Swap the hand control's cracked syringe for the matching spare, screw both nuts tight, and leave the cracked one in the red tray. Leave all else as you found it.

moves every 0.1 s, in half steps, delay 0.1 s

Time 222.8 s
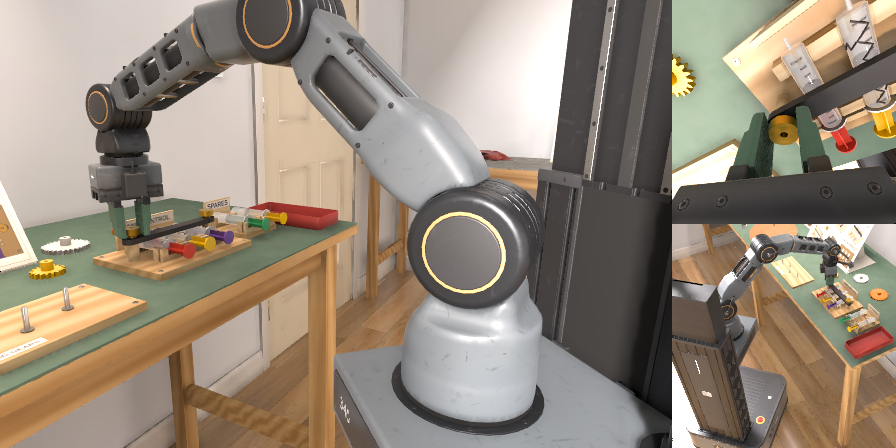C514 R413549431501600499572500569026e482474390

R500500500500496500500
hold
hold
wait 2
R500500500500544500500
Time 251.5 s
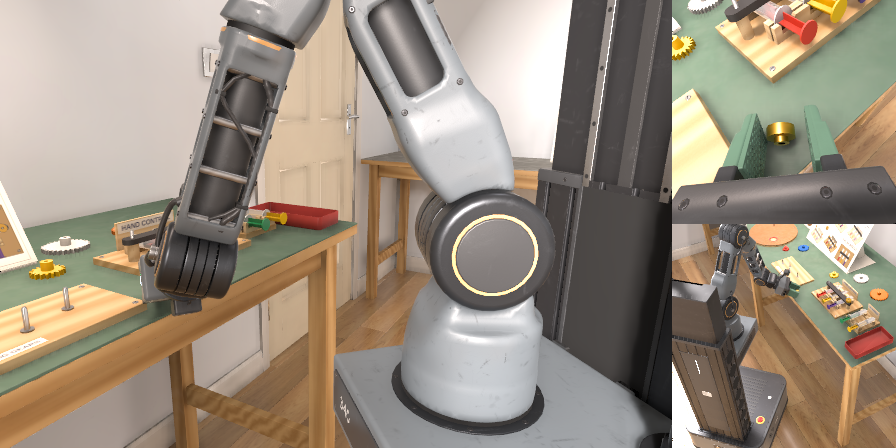C514 R439558403459544580589500546039e495458362

hold
hold
hold
hold
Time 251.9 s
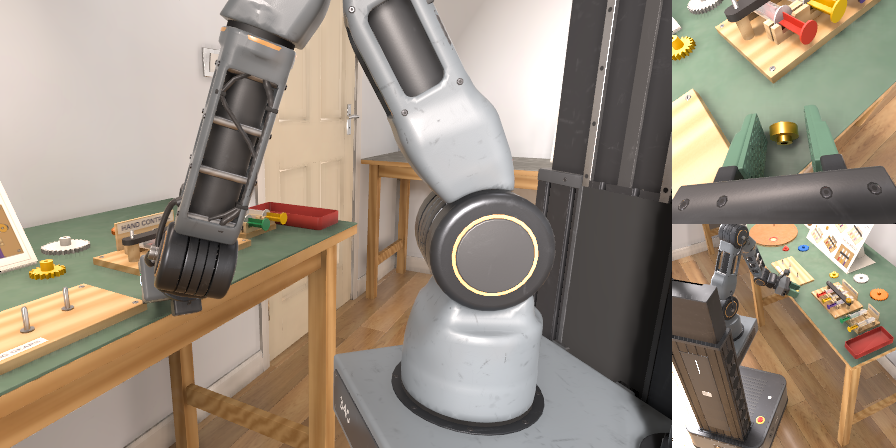C514 R439558403459544580589500546039e495458362

hold
R499500502486500492500
R499498504471500484500
R499496504464500480500
R497498503460500479500
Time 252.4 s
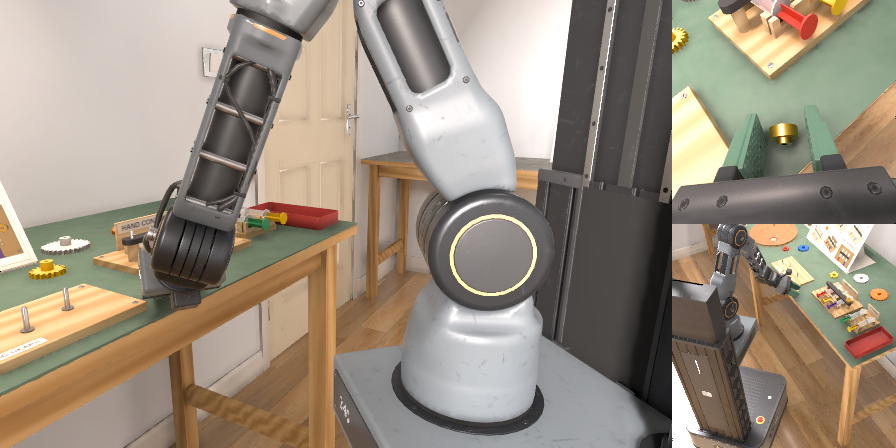C514 R439558403462555575589499546039e499456363

R497500503460500479500
R498500501460500479500
R498502501460500479500
R499504502458500479500
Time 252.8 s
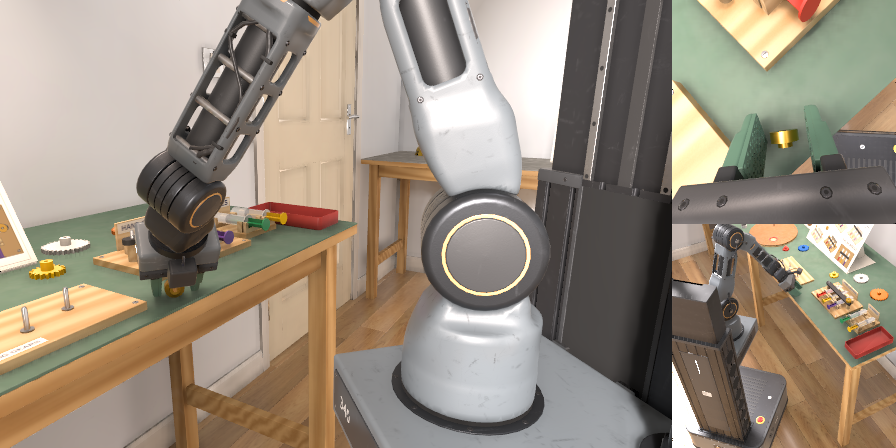C514 R439558403474581552589499546039e507454367

R499506502457498476500
R498506499457498476500
R499506498453500475500
R501506498451500475500
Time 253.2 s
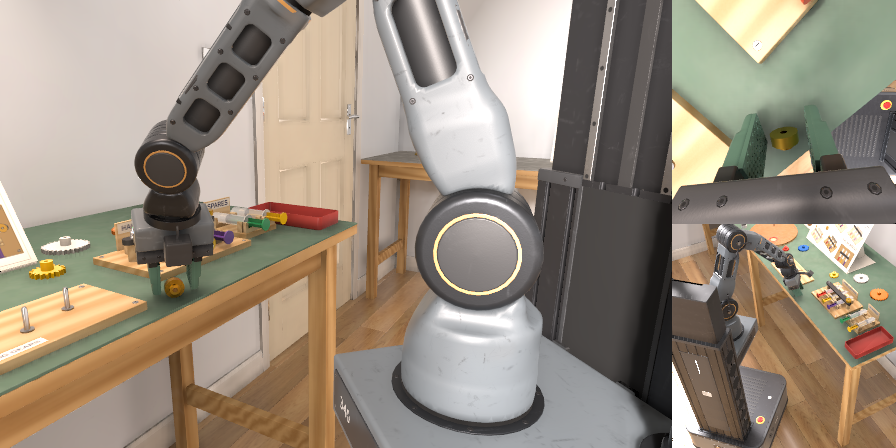C514 R438559404487595528589499546039e505455370

R501506498452498477500
R499506496456498478500
R499504496469500484500
R501502498486500492500
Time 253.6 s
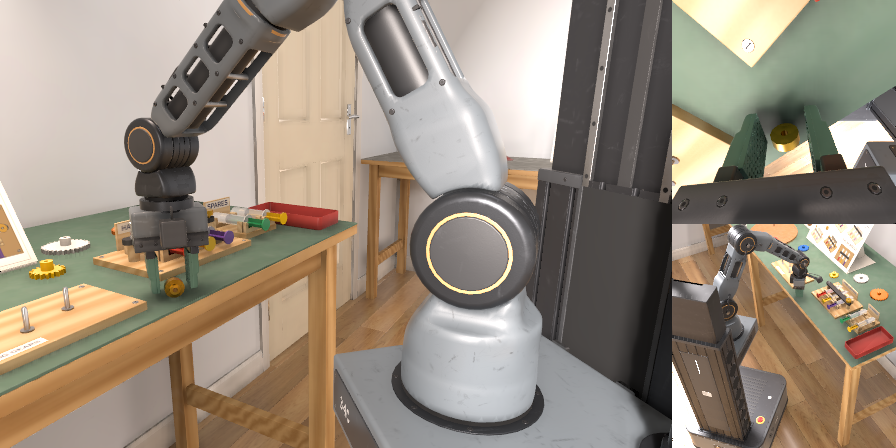C514 R438560403505599491589499546039e496460379

R502500501496500499500
hold
hold
R500500500500500500477
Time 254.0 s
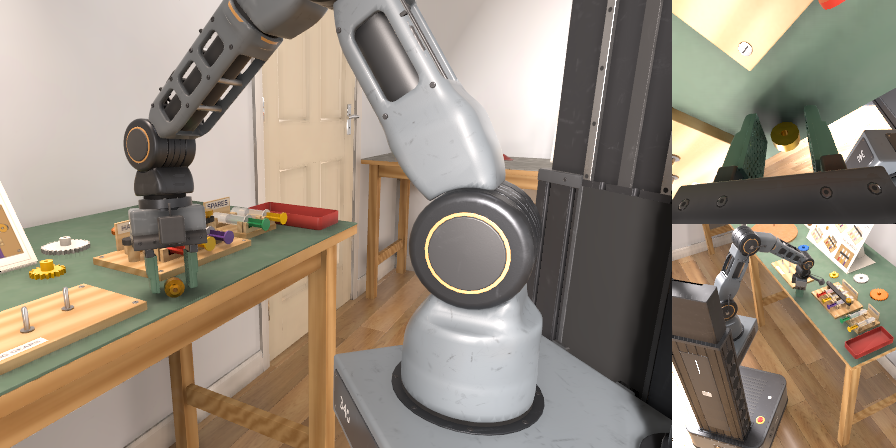C514 R438560403507599487589500546039e496460379

hold
hold
hold
hold
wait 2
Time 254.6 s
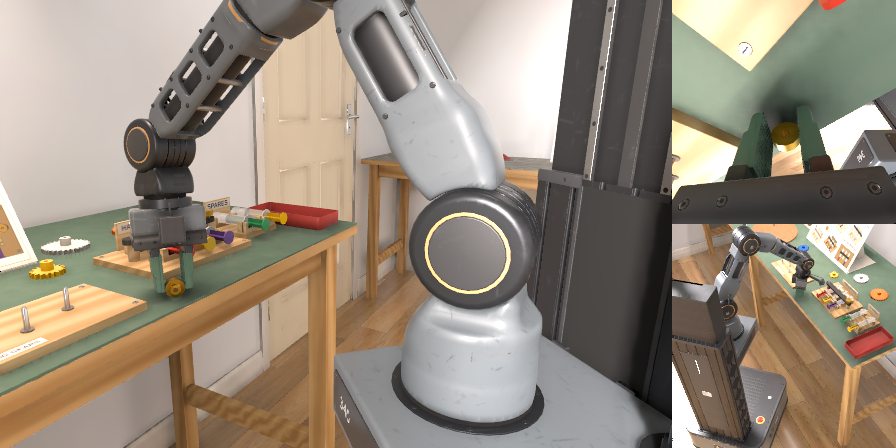C514 R438560403507599487589500546026e496460379

hold
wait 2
R500492500514500508500
R499482502529500514500
R500480500539500518500
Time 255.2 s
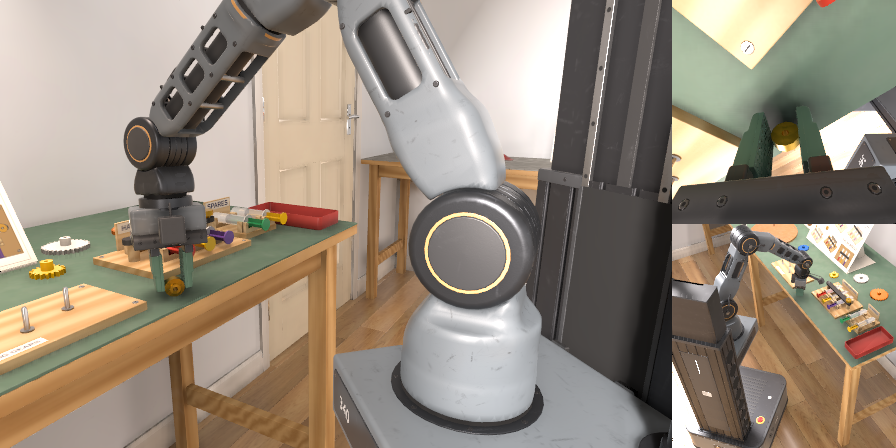C514 R438559404503600494589500546026e497459378

R499484502540500521500
R501490502542498523500
R501492502542498521500
R500494500542498521500
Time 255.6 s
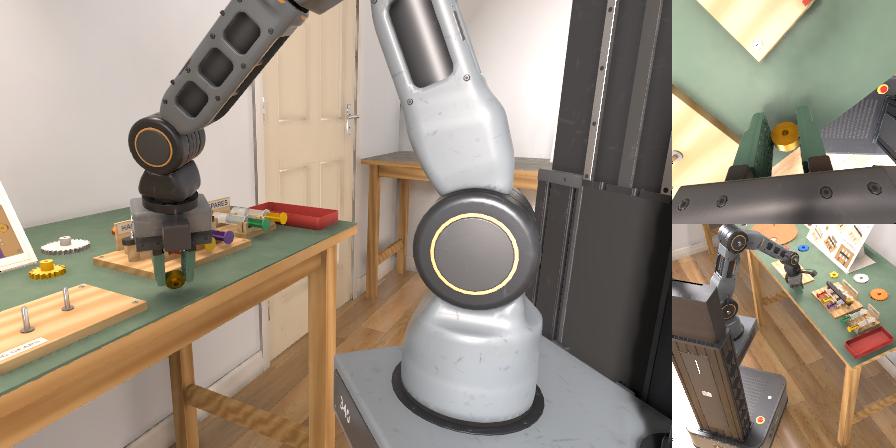C514 R438556404488596524588499547026e505455371

R500494500542498523500
R502496501540496523500
R502496501540498523500
R502496501540498523500
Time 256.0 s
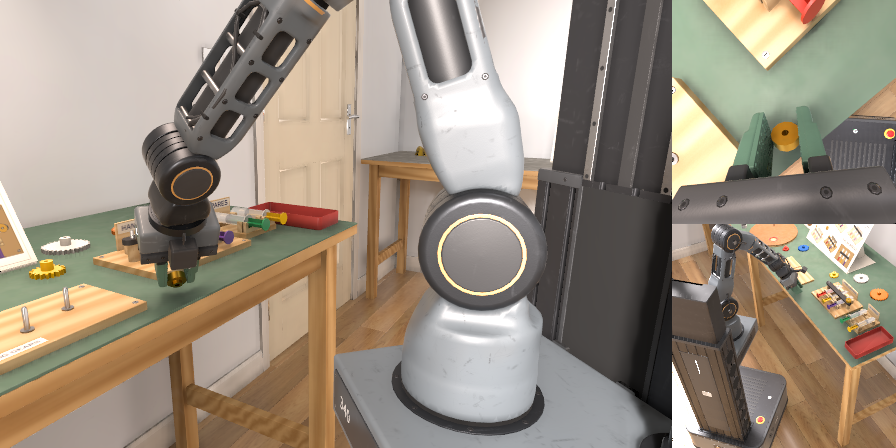C514 R439555404471579553587499549026e509453366

R500496500542498523500
R500498500541498525500
R499502498541498525500
R501506498538498522500
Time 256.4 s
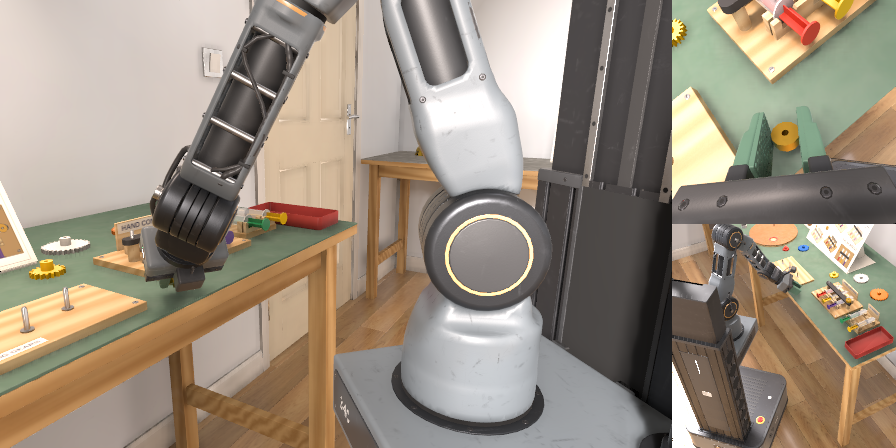C514 R439555404458554573587499550026e503455364

R501510498532498519500
R500506500519500513500
R500502500507500506500
R500500500
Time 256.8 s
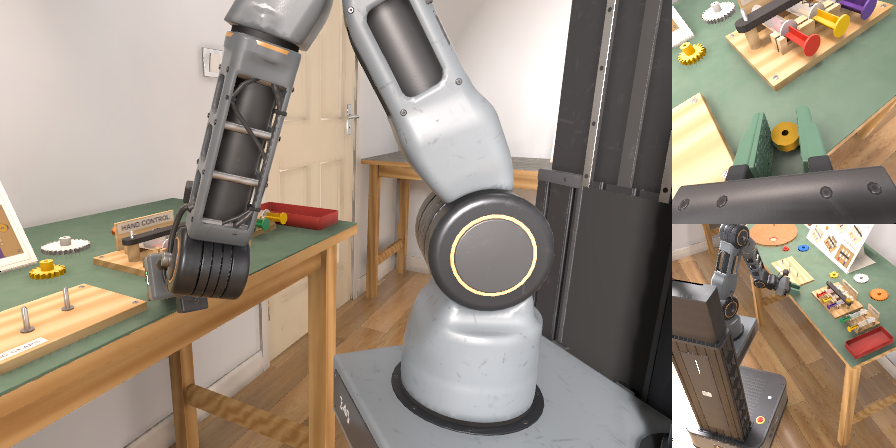C514 R439556404453538580586500551026e495458363

hold
hold
R500502500
R500504500
R500506500
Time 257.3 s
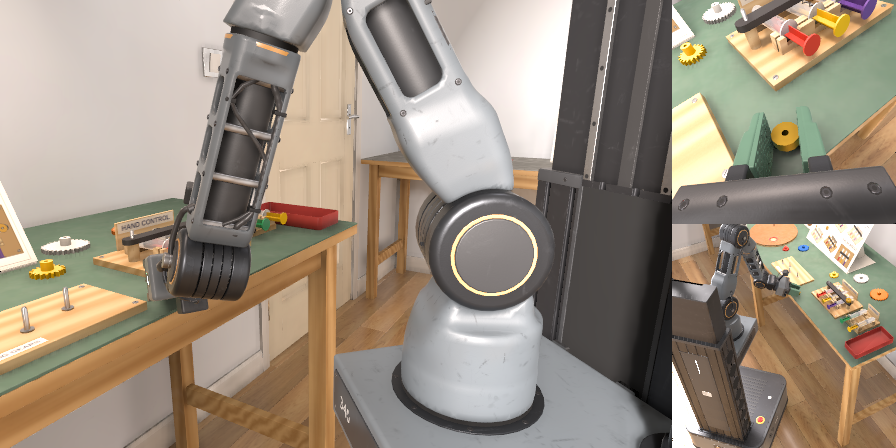C514 R439557404453538580586500551026e494459363

R500504500
R500504500
R500504500
R500500500
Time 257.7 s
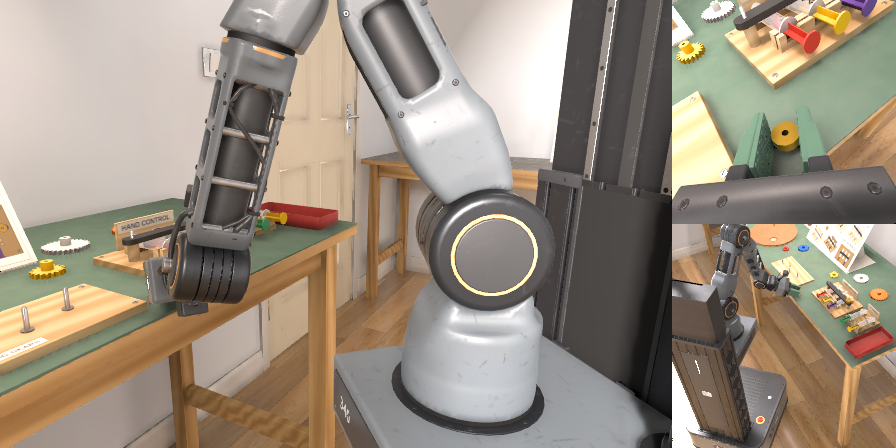C514 R439557404453538580586500551026e493459363

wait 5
R500500500500500500515
hold
hold
hold
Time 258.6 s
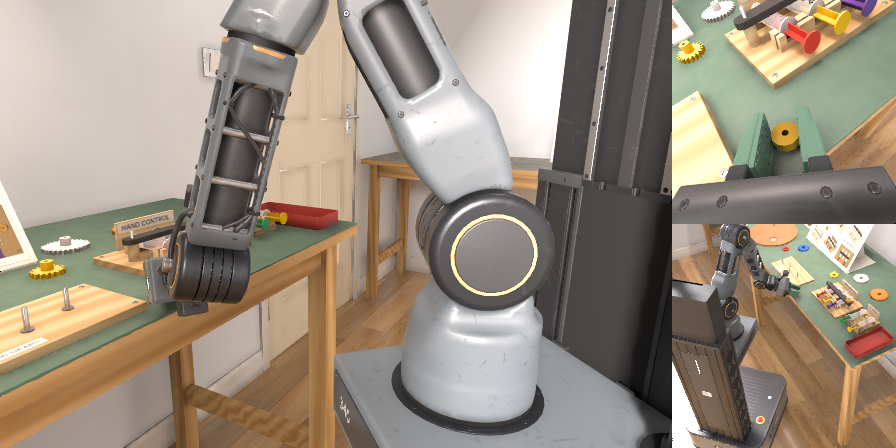C514 R439557404453538580586500551026e493459363

hold
hold
hold
hold
R500490500
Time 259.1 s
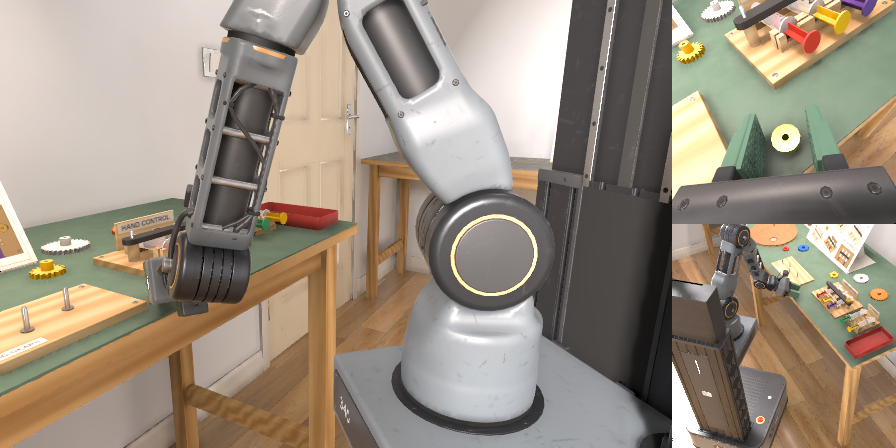C514 R439557404453538580586500551041e493459363

R501478504500502500500
R501466519499516504500
R503460538495536511500
R506450555486558521500
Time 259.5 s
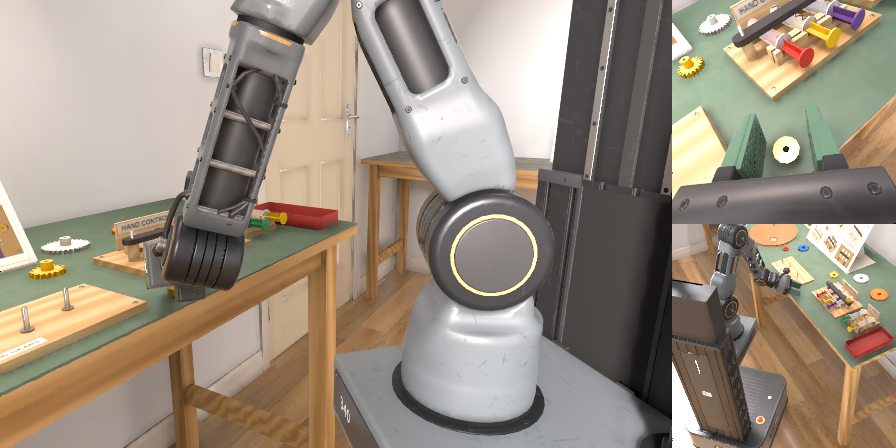C514 R439552406459538583590502544041e497457363

R512442565479576534500
R512450557472582544500
R509462546470580550500
R505470536471578555500
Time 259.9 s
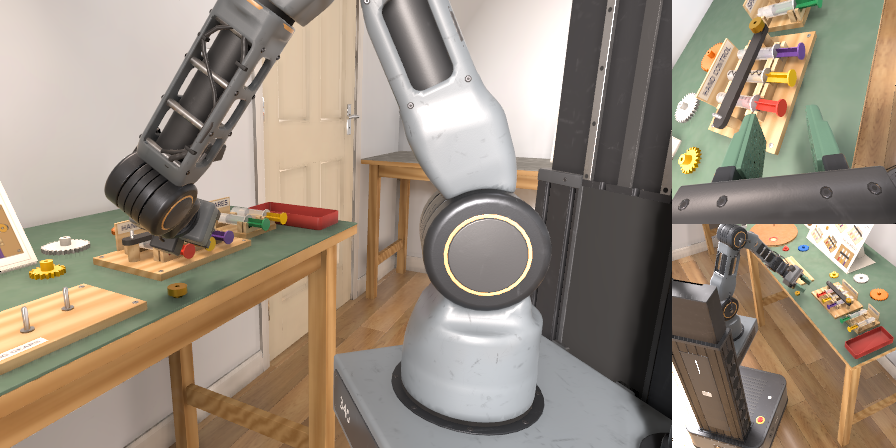C514 R441542419495547588595530489041e501456366

R501478529473576557500
R496484524476576560500
R492486523480576561500
R488490524484578560500
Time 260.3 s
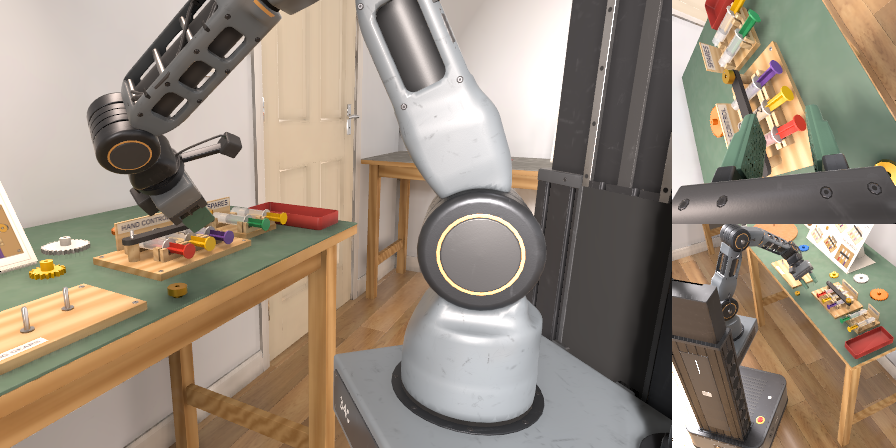C514 R441537425519568571544558432041e500457370

R485492525487580559500
R483494525490582555500
R483496527492582554500
R482496530495584552500
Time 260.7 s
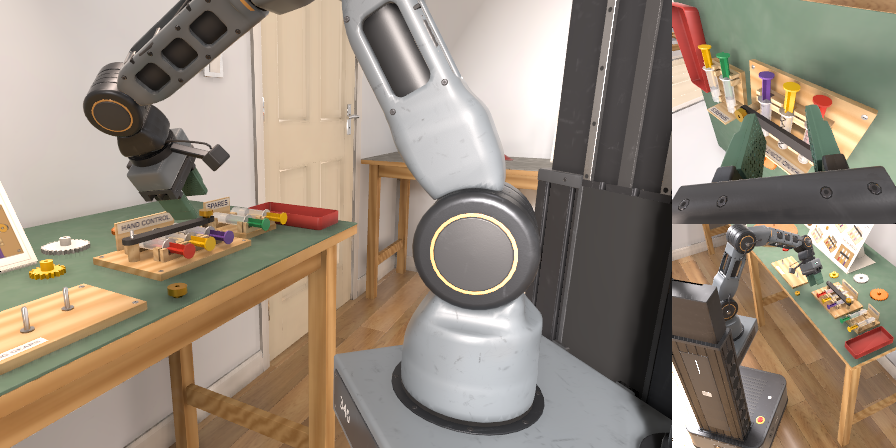C514 R438535430525581553481558421041e497458374

R482496530496584548500
R481498532498588547500
R482500537499590545500
R486502540498590541500
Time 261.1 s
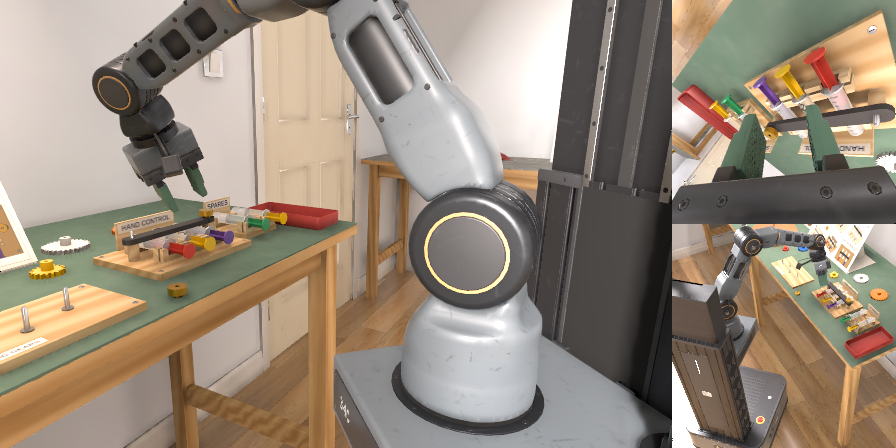C514 R433535438521592534415534460041e493462382

R486504540499592537500
R487504542499594535500
R490506545498594532500
R494508546496596530500
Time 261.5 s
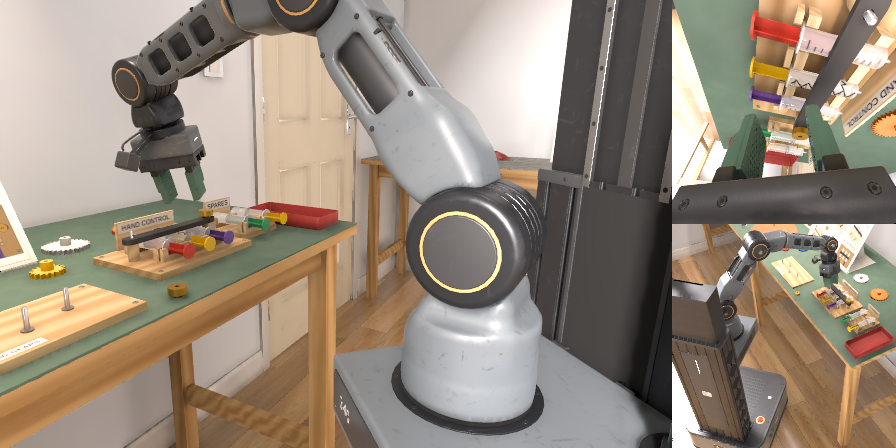C514 R431536446516596521402513518041e491466388

R494510546497596526500
R496510547498596522500
R500512549496594522500
R503514550495598519500
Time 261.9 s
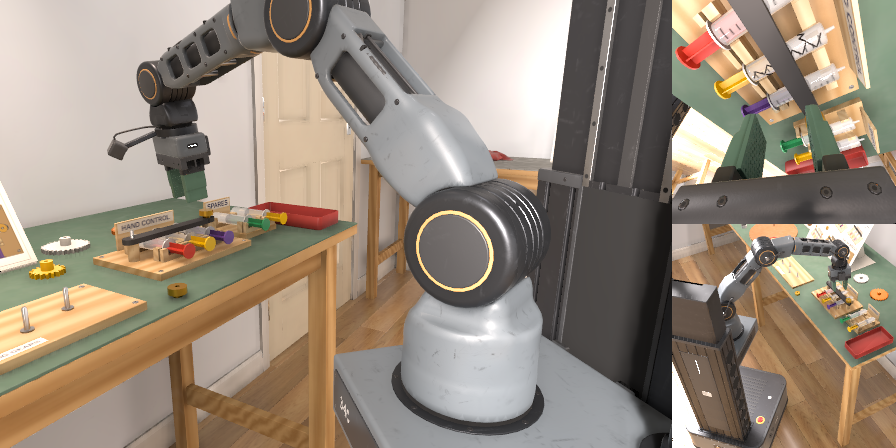C514 R430538456509599510438498578041e489471396

R506516549494594515500
R507516545495586513500
R509514537495572511500
R508510527496554507500
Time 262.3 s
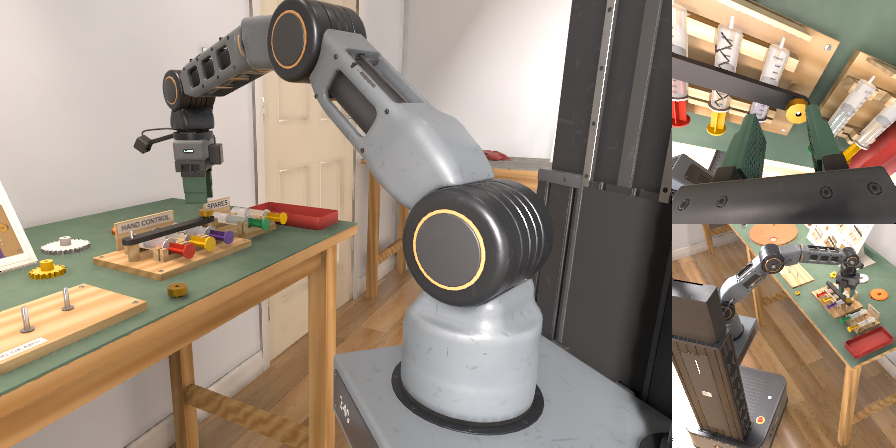C514 R431541466502600502499498600041e488477404

R504506517497534503500
R502504509498518501500
hold
hold
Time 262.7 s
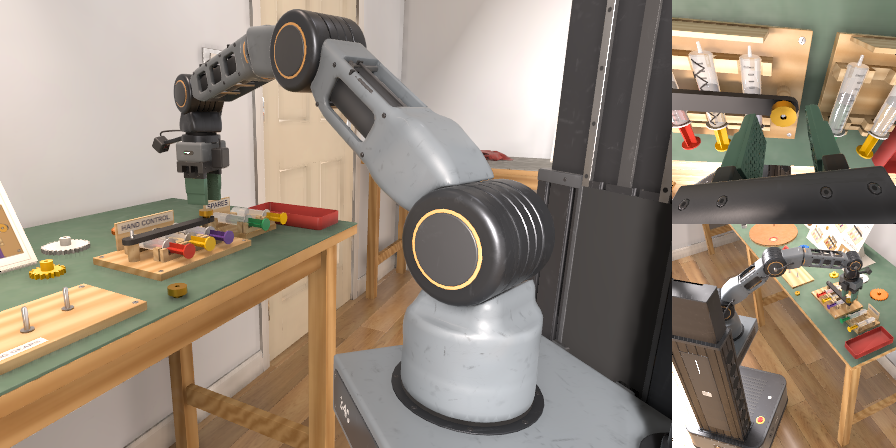C514 R432542469500600499522501598041e489480407

hold
R500514500
R502526499501498498500
R502532499
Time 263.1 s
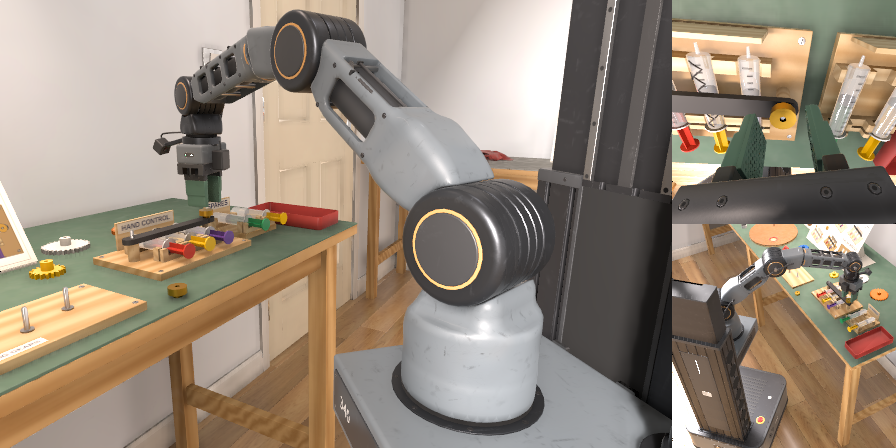C514 R432544469500600500522500598041e489480407

R501528498
R500516500
R500504500
hold
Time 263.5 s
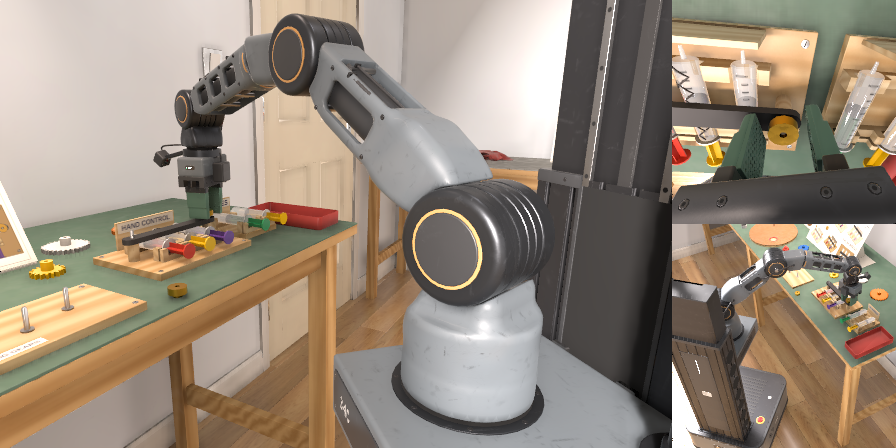C514 R432549469501600500521500598041e488481408

R500500500500500500475
hold
hold
hold
hold
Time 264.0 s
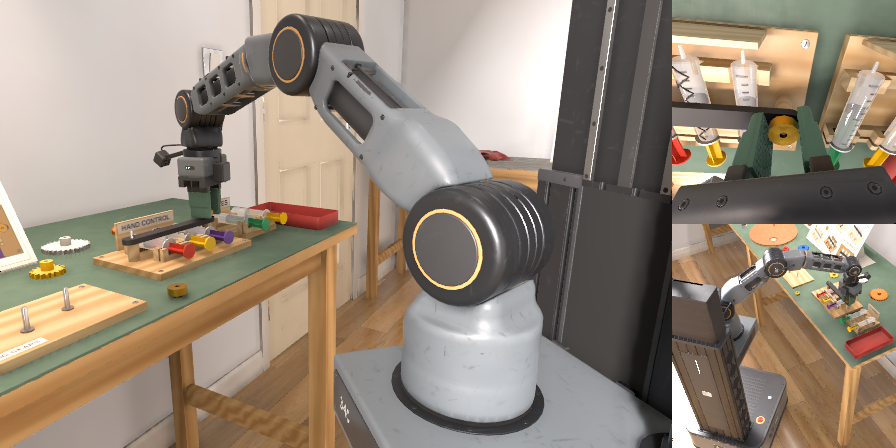C514 R432549469501600500521500598026e488481408

hold
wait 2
R499498502500458500500
R499498502500414500500
R499498502500394500500
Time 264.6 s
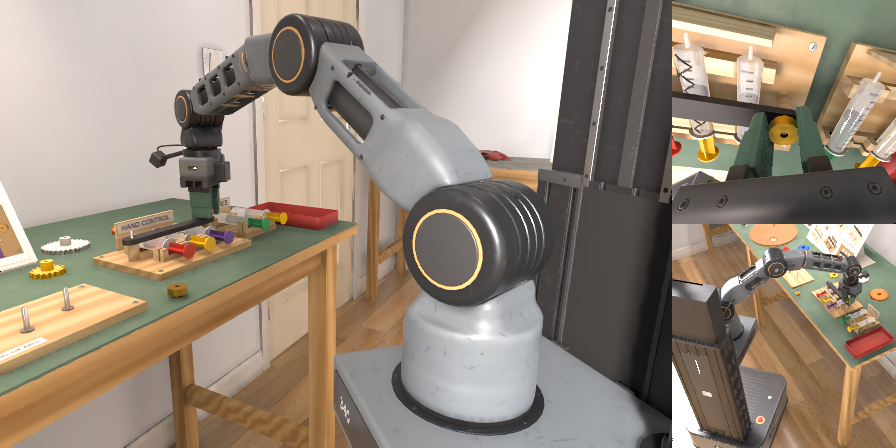C514 R432549469501600500492501600025e488481408

R499498502500392500500
R499498502500394500500
R499498502500394500500
R499498502500392500500
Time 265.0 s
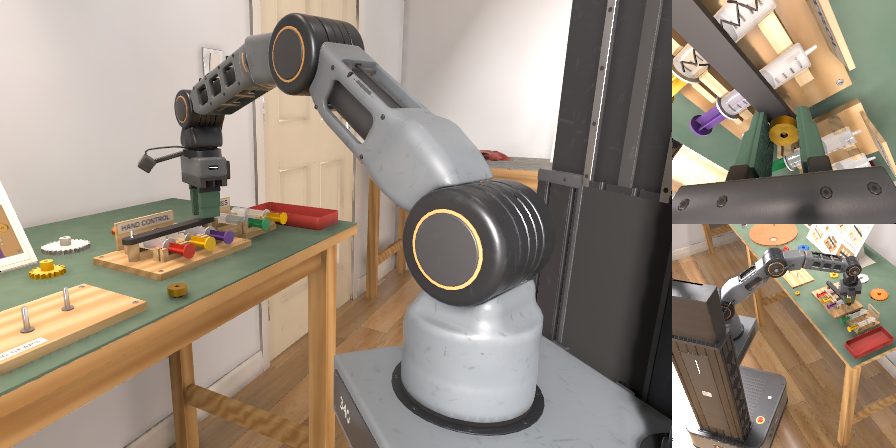C514 R432549468501600500431501572025e488481408

R499498502500392500500
R499498502500394500500
R499498502500394500500
R499498502500392500500
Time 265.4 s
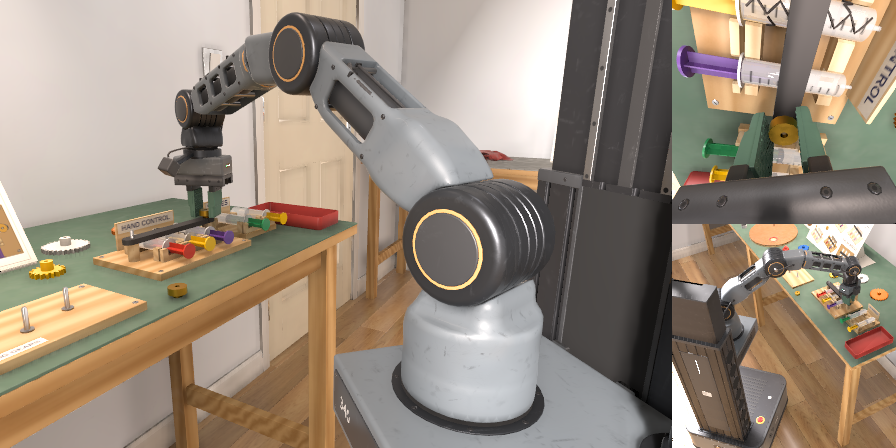C514 R432549468501600500400501503025e488481408

R499498502500392500500
R499498502500394500500
R499498502500394500500
R499498502500394500500
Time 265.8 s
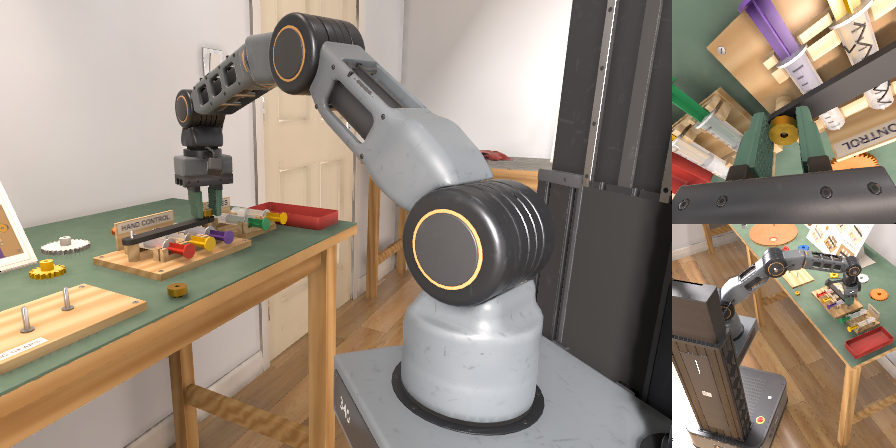C514 R432549468500600499434500425025e488481408

R499498502500392500500
R499498502500394500500
R499498502500394500500
R499498502500394500500
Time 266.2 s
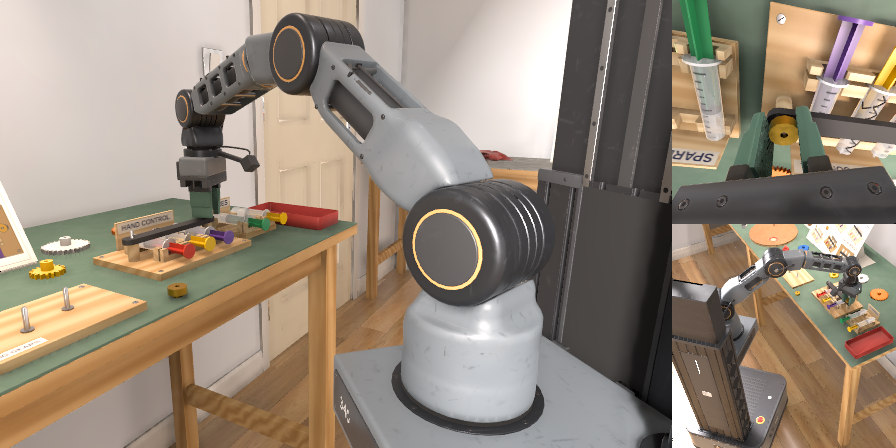C514 R432549469501600499506499400025e488481408

R499498502500394500500
R498498501500394500500
R498498501500394500500
R498498501500394500500
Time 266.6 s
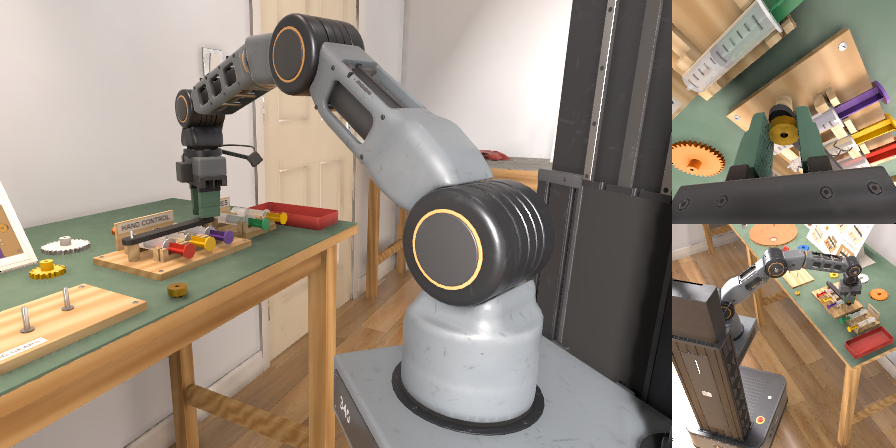C514 R432549469501600499568499426025e488481408

R499498502500394500500
R499498502500394500500
R499498502500392500500
R499498502500394500500
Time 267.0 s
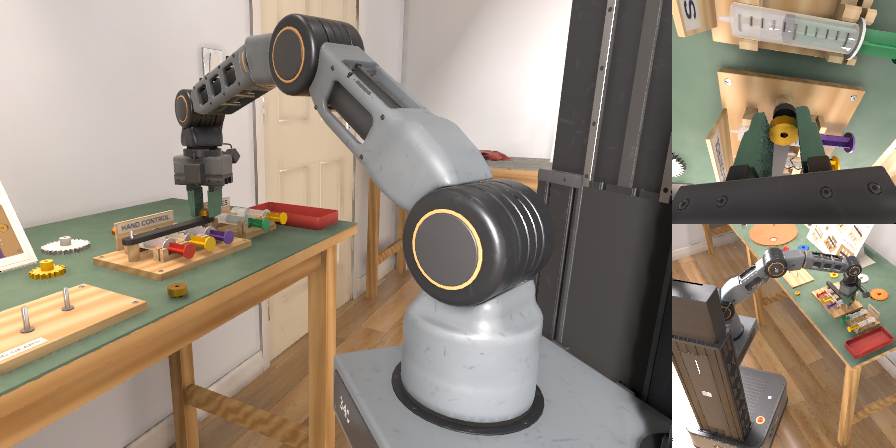C514 R432549469501600499600499495025e488481408

R500498500500402500510
R500498500500436500508
R500498500500476500500
hold
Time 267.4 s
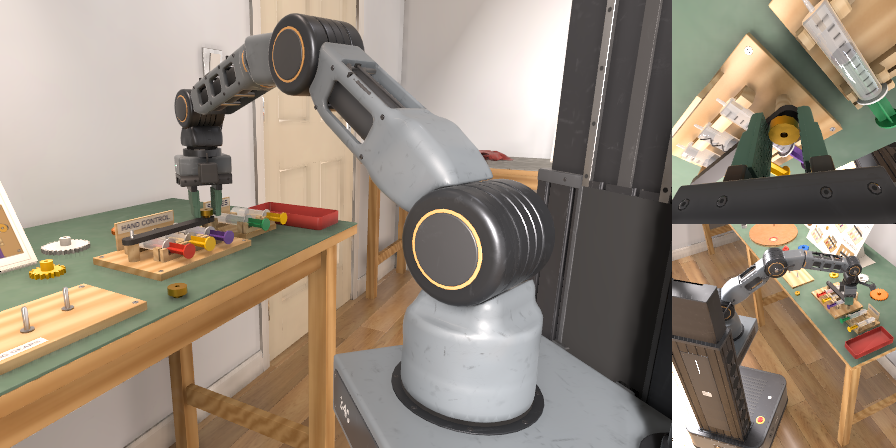C514 R432549469501600499587500550035e488481408

hold
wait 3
R500500500500546500500
R500500500500590500500
R500500500500608500500
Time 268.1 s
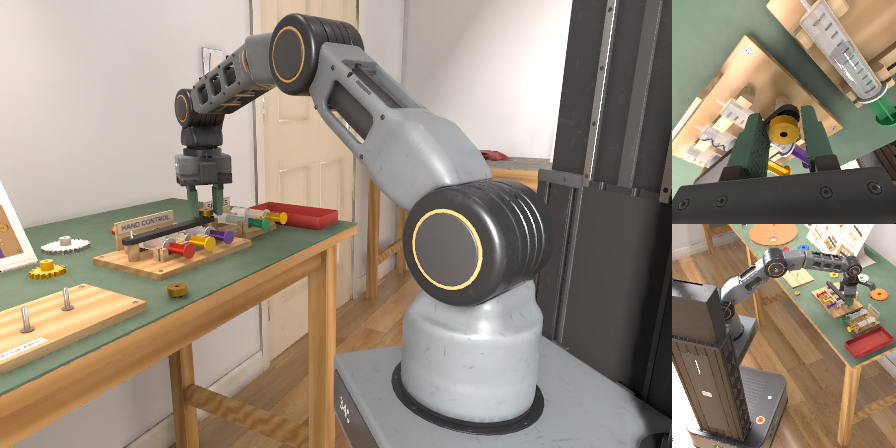C514 R432549469501600499592499538033e488481408

R500500500500610500500
R500500500500612500500
R500500500500610500500
R500500500500612500500
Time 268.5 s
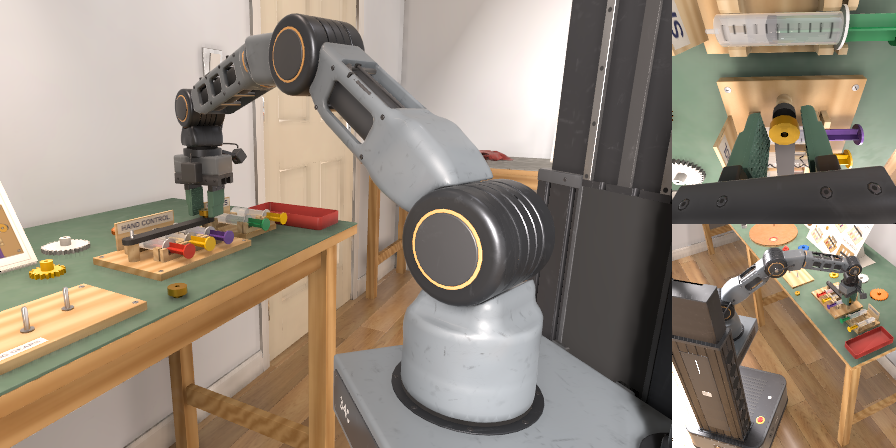C514 R432549469501600499592499460033e488481408

R500500500500612500500
R500500500500612500500
R500500500500612500500
R500500500500612500500
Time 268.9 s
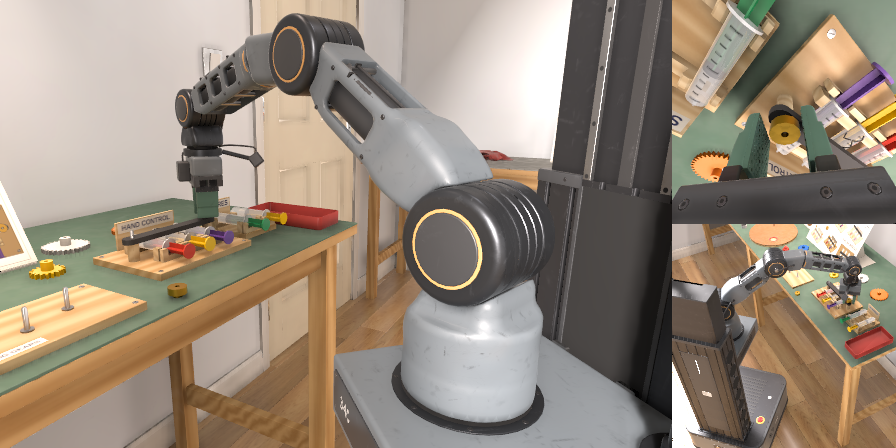C514 R432549469500600499532499405033e488481408

R500500500500610500500
R500500500500610500500
R500500500500612500500
R500500500500610500500
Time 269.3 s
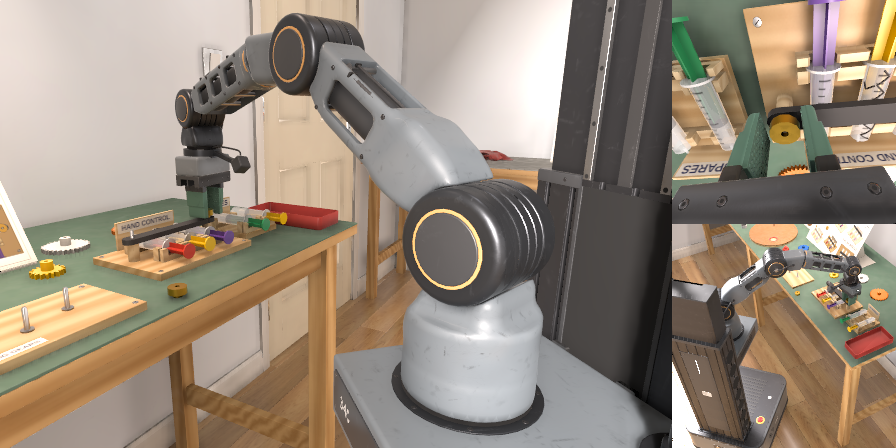C514 R432549469500600500452500412033e488481408

R500500500500610500500
R500500500500612500500
R500498500500610500500
R500498500500612500500
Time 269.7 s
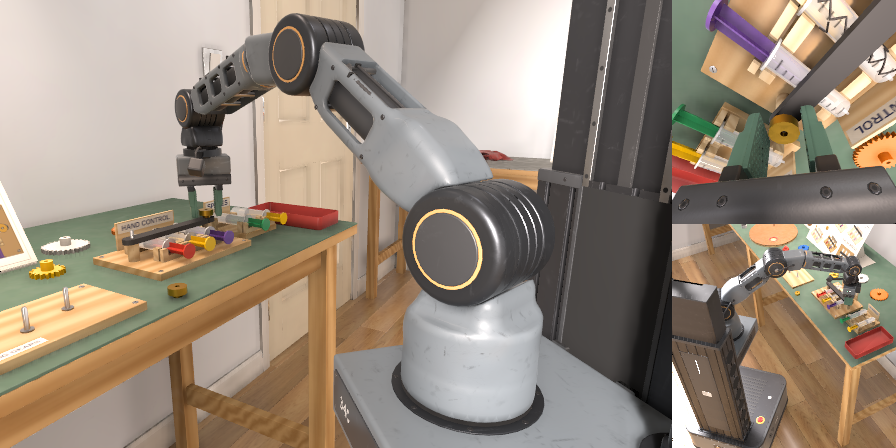C514 R432549469501600500403501475033e488481408

R500500500500612500500
R500500500500610500500
R500500500500612500500
R500500500500610500500
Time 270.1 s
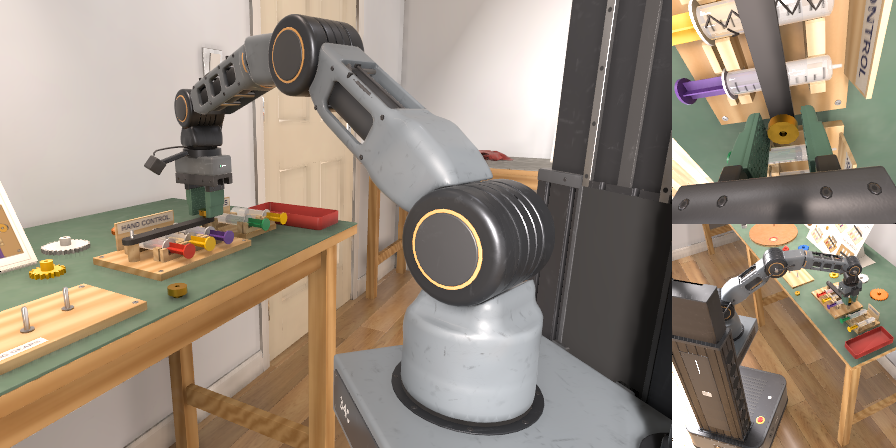C514 R432549469501600499416501554033e488481408

R500500500500612500500
R501500498502612501500
R501500498502610501500
R500498500500610500500
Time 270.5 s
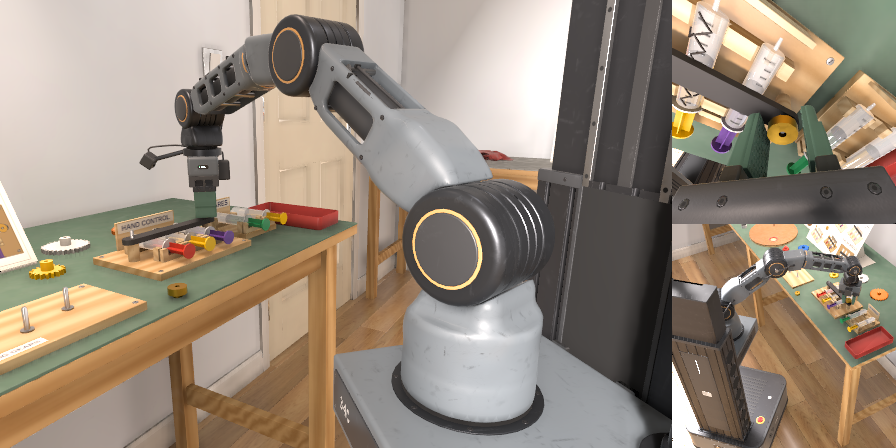C514 R432549469501600499483501599033e488481408

R500500500500604500500
R500500500500564500500
R500500500500524500500
hold
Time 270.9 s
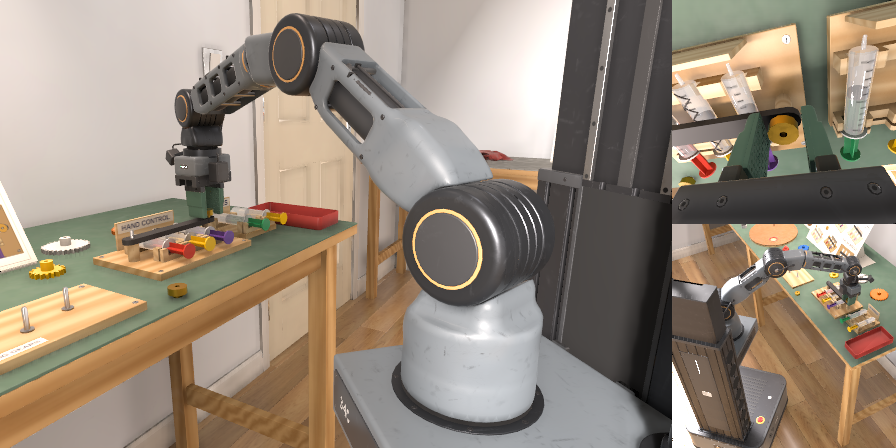C514 R432549469501600499550500587033e488481408

R500500500500500500483
hold
hold
hold
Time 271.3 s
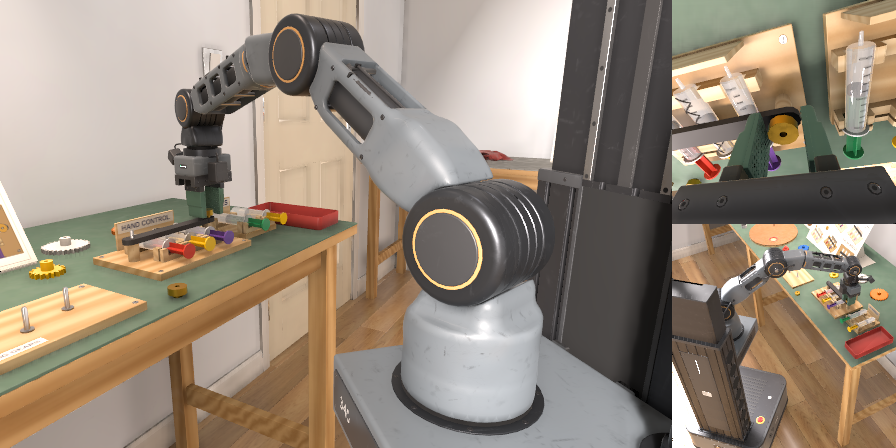C514 R432549469501600499551500586026e488481408

hold
hold
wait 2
R500500500500454500500
R500500500500408500500
